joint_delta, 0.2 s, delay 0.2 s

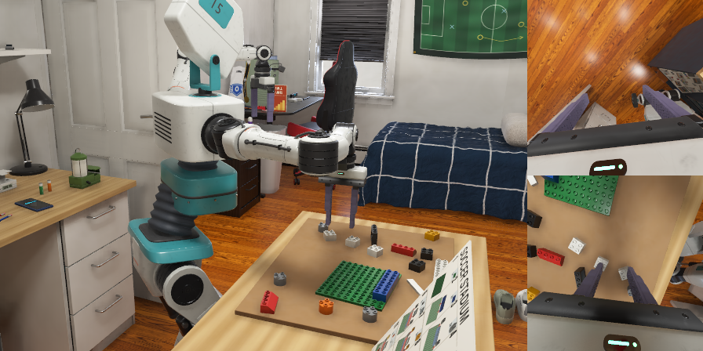R joints 107 80 -107 126 -88 88 4, 346 -343 82, 0 -1 -100, -67 74 -1, 58. L joints -34 132 38 79 124 -92 15, 477 401 268, 0 0 -100, 0 -100 0, 128. Torso joints 310. Base. Camera -487 -1431 610, 45 85 -28, 88 -47 1

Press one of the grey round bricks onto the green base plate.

R467336520505516461631500 B500500500
